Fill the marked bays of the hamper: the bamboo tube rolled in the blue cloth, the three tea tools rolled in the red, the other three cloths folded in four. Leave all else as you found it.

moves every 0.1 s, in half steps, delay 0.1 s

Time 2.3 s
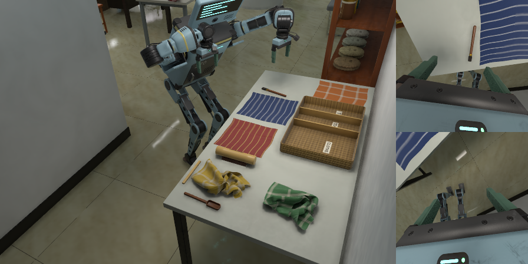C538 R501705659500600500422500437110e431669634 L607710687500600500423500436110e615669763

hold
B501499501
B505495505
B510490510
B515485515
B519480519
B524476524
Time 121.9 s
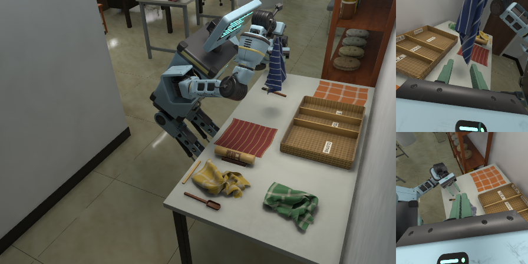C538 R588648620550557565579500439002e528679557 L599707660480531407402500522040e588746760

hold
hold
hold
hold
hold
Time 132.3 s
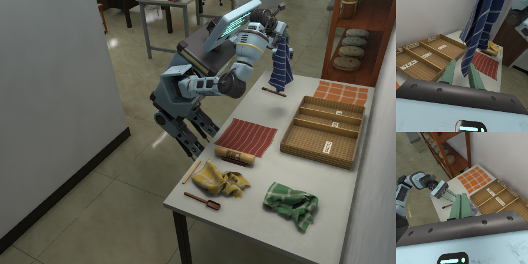C538 R596648618565558550561500421002e526676557 L605703651494525403400500506030e590708777

hold
hold
R502500499500504500500 L503498497498498501496
R506500498500508500500 L503496492497496499500
R507500497500510500500 L505496490497494499500
R507500497500510500500 L504496488498494501500
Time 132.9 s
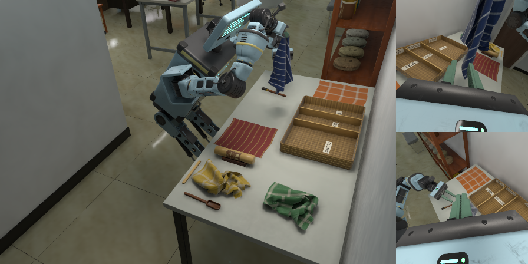C538 R597648618567558547558500418002e526675557 L606703649497524403400501503026e591708776

R507500497500508500500 L506494487498496501500
R507500497500508500500 L507492484497496499500
R511500496500510500500 L508492482496494500500
R511500496499510498500 L508492482496494501500e510492487
R511500496500510500500 L509492484498494501500
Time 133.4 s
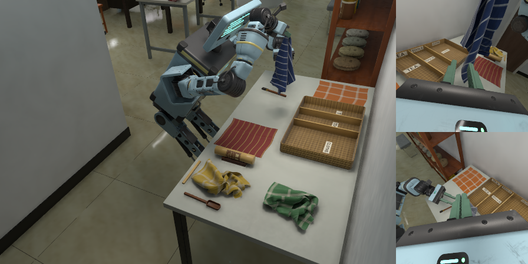C538 R599648617571557541550500414002e526674557 L607701645501521402400500499026e594708773

R511500496500510500500 L510492481497494499500
R511502496500508500500 L508492482
R509502496500508500500 L509492484498496501500
R507500497500510500500 L508494486498494501500
R508498499500510500500 L506496489496494500500
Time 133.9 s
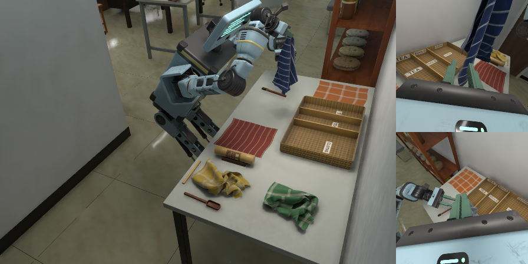C538 R602648616574557535543500410002e526673558 L610699640506519402400500494026e597707769

R506498500500508500500 L505496490496494500500
R506500498500508500500 L503496492
L502496495500498500500
L501498497500498500500
hold
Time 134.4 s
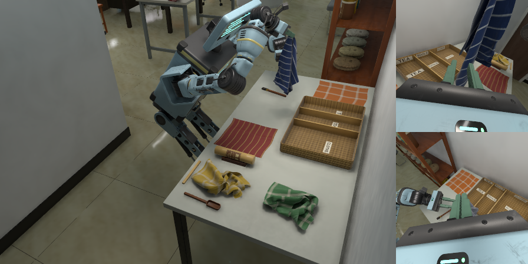C538 R603648616576557531538500408002e527672559 L611698639509517402400500491026e598707767

hold
hold
hold
hold
hold
hold
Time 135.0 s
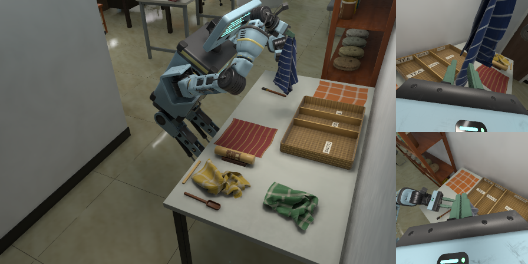C538 R603648616576557531538500408002e527672559 L611698639509517402400500491026e598707767

hold
hold
hold
hold
hold
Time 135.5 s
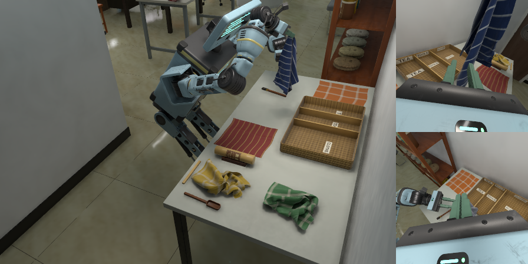C538 R603648616576557531538500408002e527672559 L611698639509517402400500491026e598707767

hold
R506500498500504500500 L496502501500498500500
R510500498500506500500 L493504503500494500500
R512498498500508500500 L491504505500492500500
R514498497500508500500 L489502504500494500500
R513498495500508500500 L489502504500494500500
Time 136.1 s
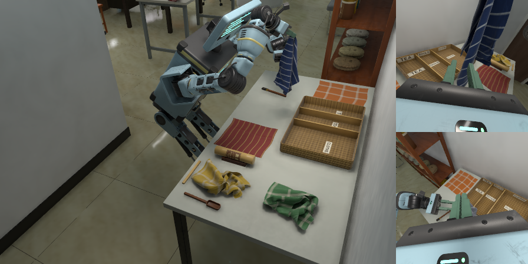C538 R605648615577558528534500406002e527671560 L609699639513517402401500487026e597708768

R515498494500508500500 L486504503500494500503
R518498495499506498500 L484504504500492500500e499502503
R520498496499506498500 L484504504500494500500
R519496495500508500500 L484504502500494500500
R519496495500508500500 L483506500500494500500
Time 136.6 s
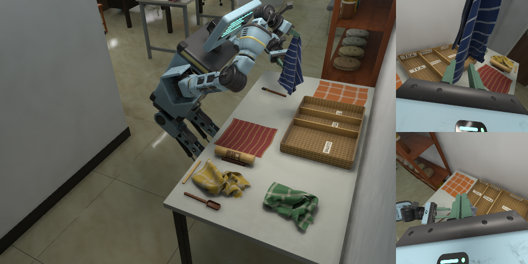C538 R610647614579557523528499404002e528669563 L605699640519517403402500481029e597709768

R521498494500508500500 L481506495500494500500
R523498493500508500500 L484504491500492500500
R523498493500508500500 L488502485500492500500
R523496493499508498500 L493500481500494500503
R523496493501506497500 L498500479500494500500
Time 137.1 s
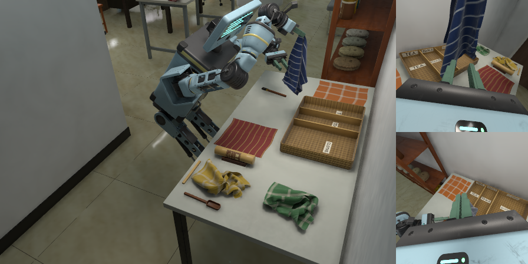C538 R615647612580558517521500402002e530668566 L601701638525517405403500474029e599713763

R521498494502506499500 L504498481500494500500
R521498494500508500500 L504498483500494500500
R518496497500508500500 L504498483500492500500
R516498498500508500500 L505498485500492500500
R515498494500508500500 L505498485500494500500
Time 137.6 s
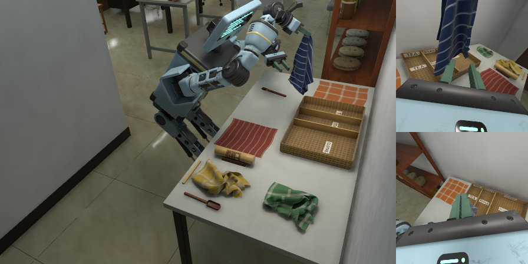C538 R621646611581557512515500401002e532666570 L602700633531518407405500468032e603715755

R515498494500506500500 L506498487500494500500
R514498497500506500500 L505498490500494500500
R512498498500508500500 L505498492500494500500
R511498496500508500500 L505498492500494500500
L502500495500496500500
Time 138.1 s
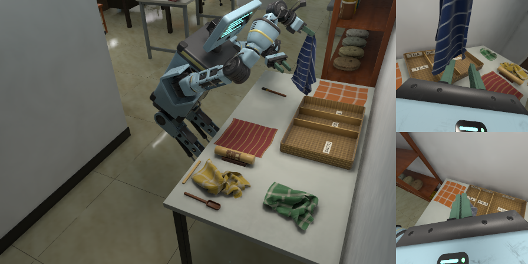C538 R625645610582557507509500400002e533665573 L603700630536517408407500463032e605716750

L501500497500498500500
L500500500
hold
hold
hold
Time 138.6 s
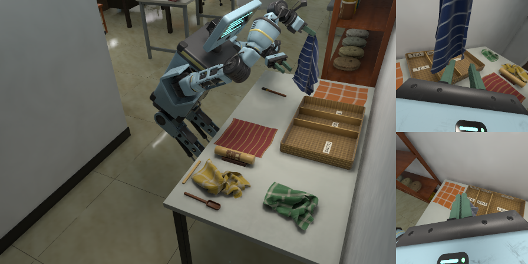C538 R625645610582557506508500400002e533664573 L604699630538517409408500462032e605716749

hold
hold
hold
hold
hold
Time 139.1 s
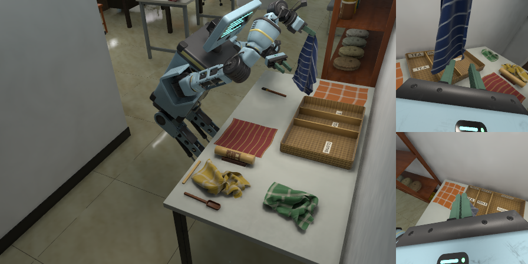C538 R625645610582557506508500400002e533665573 L604700630537517409408500462032e605716749

hold
hold
hold
hold
hold
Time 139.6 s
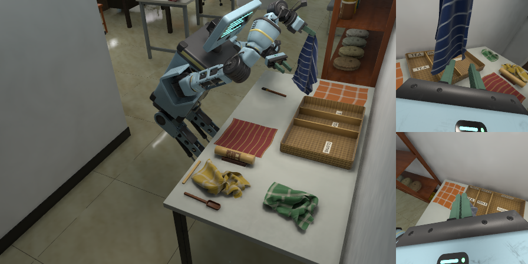C538 R625645609582557506508500400002e533665573 L604700630538517409408500462032e605716749

hold
hold
hold
hold
hold
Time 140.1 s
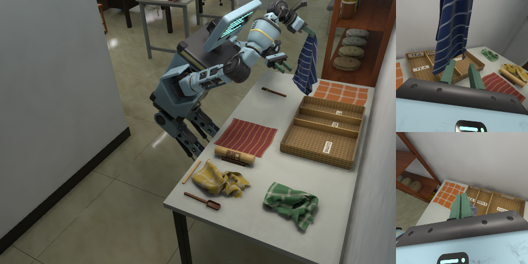C538 R625645609582557506508500400002e533665573 L604700630538517409408500462032e605716749

hold
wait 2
L507506480
L517514461
L522518451
L521514455
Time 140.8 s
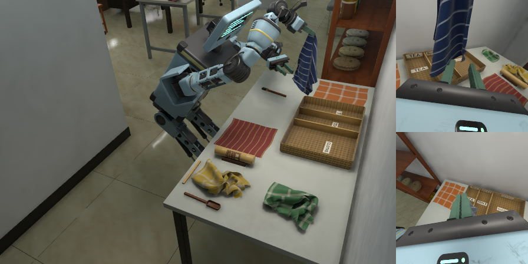C538 R625645609582557506508500400002e533664573 L606702623537517409408500462032e606718743

L516510464e505504470
L513506472e505500479
L510502477
L510506477
L510504475
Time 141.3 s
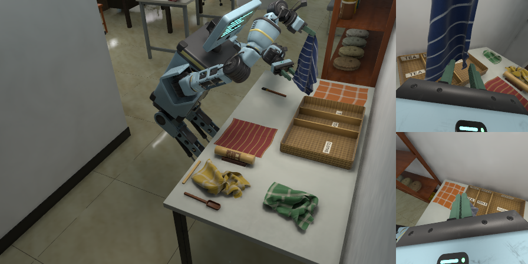C538 R625645609582557506508500400002e533664573 L610704615537517409408500462032e607719736

L508504477
L506502487
hold
L500500500
hold
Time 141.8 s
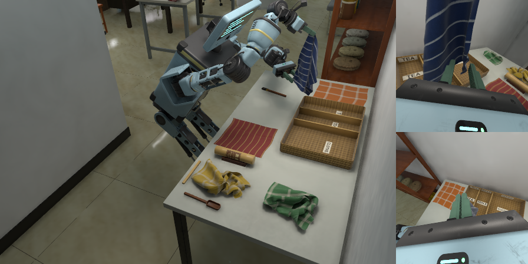C538 R625645610582557506508500400002e533664573 L611704612538517409408500462032e608720733

hold
hold
hold
hold
L500500500500500500468
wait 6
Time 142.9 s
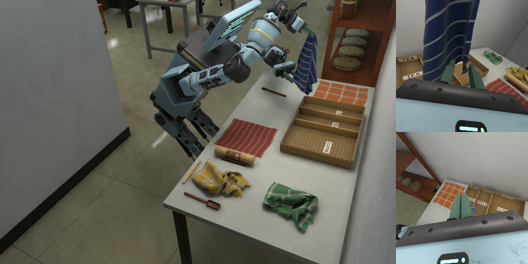C538 R625645610582557506508500400002e533664573 L611704612537517409408500462021e608720733

hold
hold
hold
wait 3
R493504498507508506500 L500496506506506500500
R485508495514514514500 L501492513514512499500
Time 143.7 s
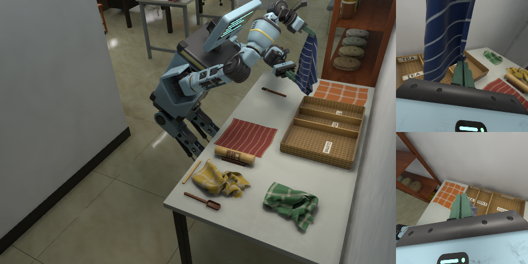C538 R625646609581558506507501400002e533664573 L611704612537518409407500462002e608719734

R481510495517516517500 L499490515519514499500
R478512493517516517500 L498492516519514499500
R478512493517516517500e494490500 L498490518519514499500
R478514493517518517500 L499490520519516499500
R476516492515518518500 L499488520517516500500
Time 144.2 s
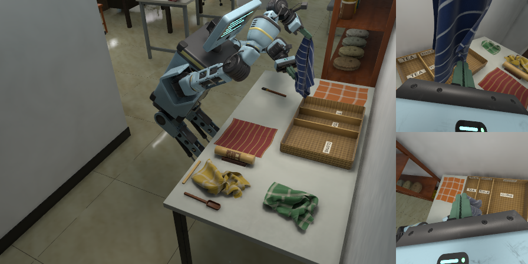C538 R620648608573568505491516402002e532662574 L611702616526532409403506475002e609706740

R476518492517516517500 L500488522517514500500
R475520490517516517500 L501486523517514500500
R474524489517516517500 L501486523519514499500
R473526491517516517500 L501486525519514499500
R472528489517516517500 L502484527517514500500
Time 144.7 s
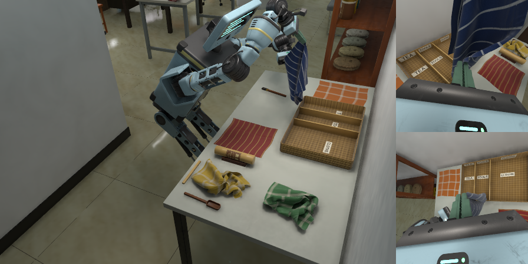C538 R613654606562578506473528408002e532664572 L611698623514547413401510489002e608698743

R472530489517516517500 L503484529517514500500
R470532490517516517500 L503484529519516499500
R472534489515516518500e486510475 L503484529519516499500
R472536489515516518500e484504474 L505482530517514500500e497474499
R473534491517516517500e489510476 L507484529517514500500
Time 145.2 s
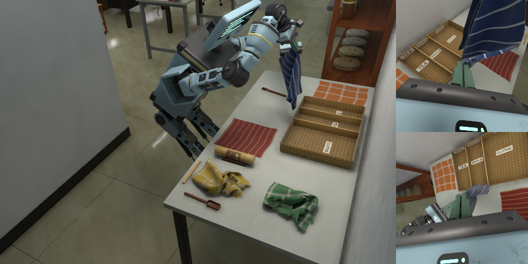C538 R605663603551586510455536419002e530667566 L612694630503561421401511505002e607692744

R476534492517516517500e486512475 L507484529519514499500
R479536491517516517500e484508474 L506484528519514499500
R479534491517516517500e487512477 L506486528517514500500
R479534491517516517500e492518479 L508486527517514500500
R482532492517516517500e490514480 L509488524519514499500
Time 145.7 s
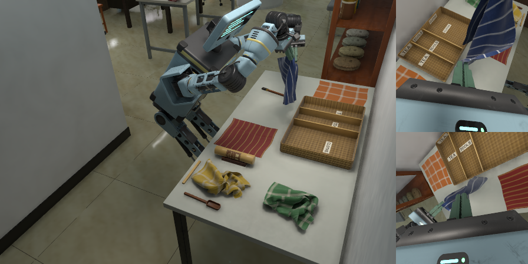C538 R599672601539590517438540433002e526671559 L614690638494573431402510519002e607687742

R484530493517516517500e486506482 L511488522519516499500
R484528493517518517500e486510482 L511490522519514499500
R487526494517518517500 L510490520519514499500
R490524495517516517500 L509490518517514500500
R490524495517516517500 L508494516517514500500
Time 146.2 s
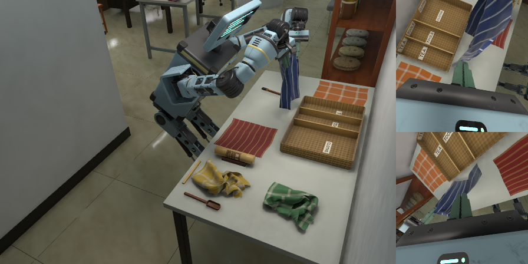C538 R595679599528592526422538450002e524674555 L617686644486583446406506534002e607682736

R490522495517516517500 L508492516519514499500
R490520497517516517500 L508492514519514499500
R492518497517514515500 L507494512516514498500
R495512498510510509500 L505498507510508498500
hold
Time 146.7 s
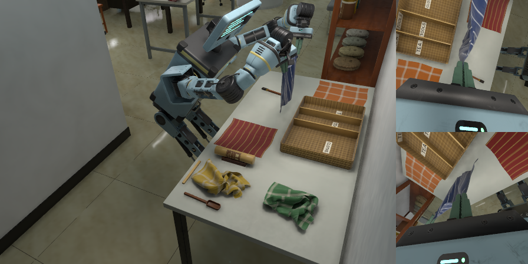C538 R592685598519591537411532467002e524679553 L619685648481590462411501546002e607677729

hold
hold
hold
L500500500
hold
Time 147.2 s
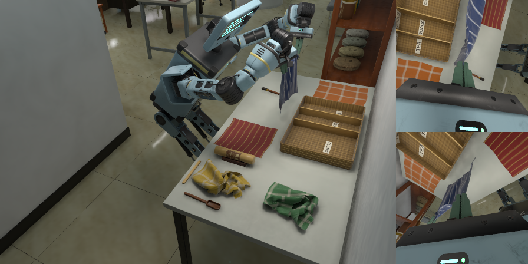C538 R592685598519591537411532468002e524679552 L619685648481591462411500546002e607677729

hold
hold
hold
hold
hold
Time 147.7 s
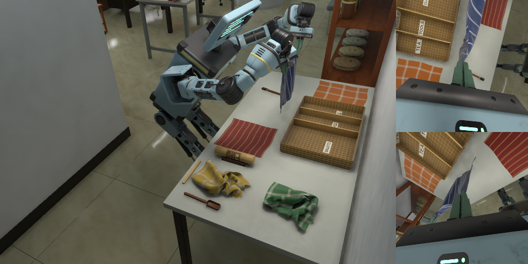C538 R592685598519591537411532468002e524679553 L619685648481591462411501546002e607677729

hold
hold
hold
hold
hold
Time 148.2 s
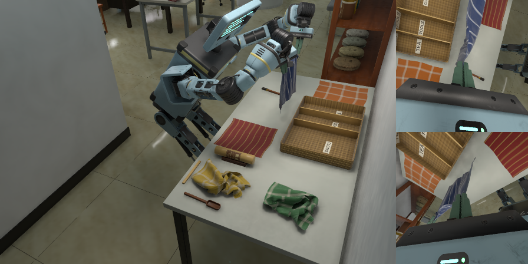C538 R592685598519591537411532468002e524679553 L619685648481591462411500546002e607677729

hold
hold
B496505500
B490513500
B485521500
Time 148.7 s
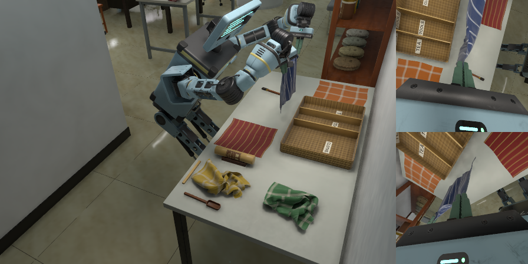C538 R592686599519591538411532468002e523679555 L619685648481591463411500546002e606677732

B483524500
B485521500
B491513500
hold
hold
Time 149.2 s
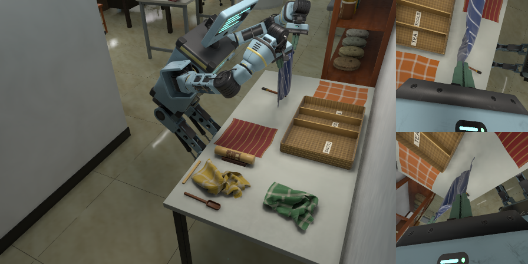C538 R590685612520591537411532468002e522679566 L617684662481591462411501546002e605677743

hold
hold
hold
hold
hold
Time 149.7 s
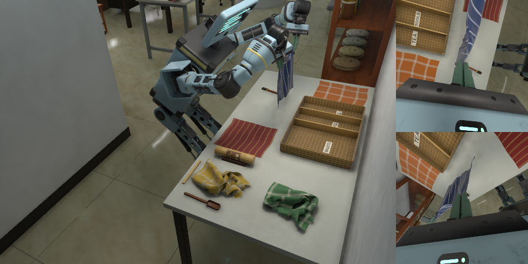C538 R590685611520591537411532468002e522679566 L617685661481591462411501546002e605677742

hold
hold
hold
hold
hold
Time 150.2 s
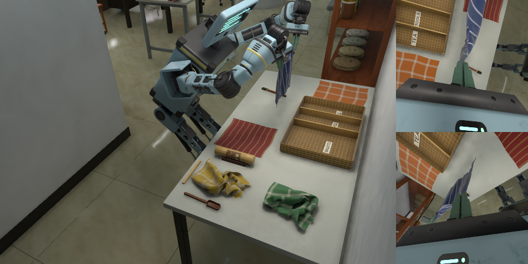C538 R590685611519591537411532468002e522679566 L617685661481591462411501546002e605677742

hold
hold
hold
hold
hold
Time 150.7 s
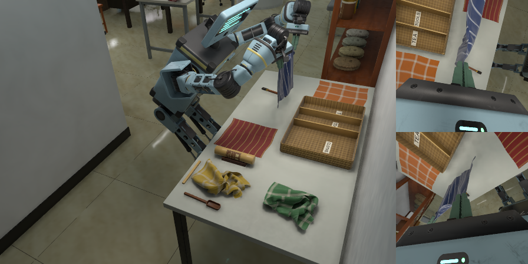C538 R590685611519591537411532468002e522679566 L617685661481591462411501546002e605677742

hold
hold
hold
hold
hold
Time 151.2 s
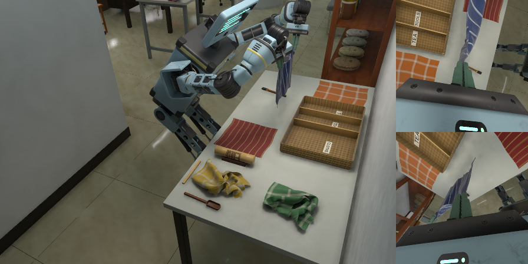C538 R590685611519591537411532468002e522679566 L617685661481591462411501546002e605677742

hold
hold
hold
hold
hold
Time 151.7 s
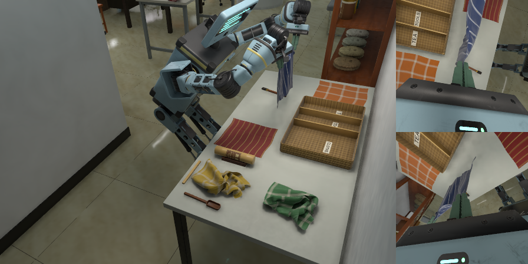C538 R590685611519591537411532468002e522679566 L617685661481591462411501546002e605677742

hold
hold
hold
hold
hold
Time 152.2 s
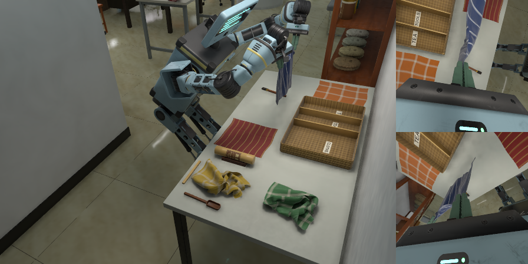C538 R590685611519591537411532468002e522679566 L617685661481591462411501546002e605677742

R505504490 L507504491
R510508477 L512510482
R517514466 L518514474
R520516462 L522514468
R521516460 L526516466
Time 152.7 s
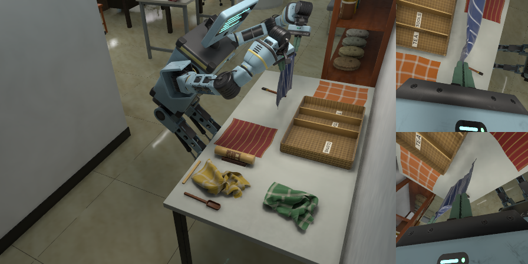C538 R593687606519591537411532468002e522680565 L620687657481591462411500546002e605678737

R521518455 L527518464
R521518455 L525518465
R521516460 L522516468
R517512467 L520514473
R512512476 L514514480
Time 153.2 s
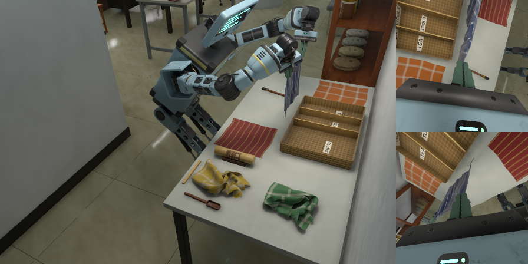C538 R598692595519591537411532468002e523682566 L626691648481591462411500546002e605678727

R498522490498502501500 L500522494502500499500
R482534505496502501500 L483534507504500499500
R473542513494502502500 L475540514505500496500e507518536
R470544516495502504500 L470542516505500496500e506516538
R468548517495502504500 L466546517506500498500e506518536
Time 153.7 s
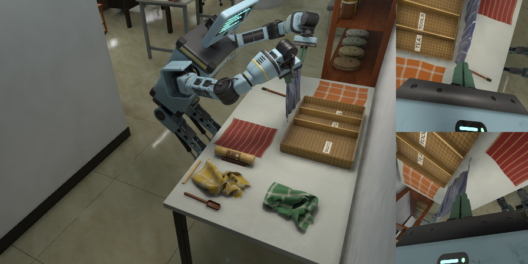C538 R595700594519592534410530468002e519688561 L624699648483592465411501546002e606682732

R464550518495502504500e475524475 L464550518506500500500
R459552520495502504500 L461552522506500498500
R454556524498502505500 L454558524506502498500
R452562525498502505500 L450560526506502498500
R448568527495502504500e484524487 L448564527506500498500e501524540
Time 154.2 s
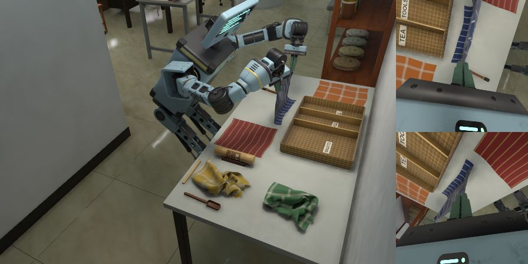C538 R585714600516594530409526469002e512696554 L613713653485594470411501546002e607690742

R444570528495502504500 L444568528506500498500e498522539
R441568529495502504500 L441568531506500498500
R439570530495502504500 L440570532506500500500
R440570532495502504500 L440570532506500500500
R441566529495502504500 L441566531506502498500
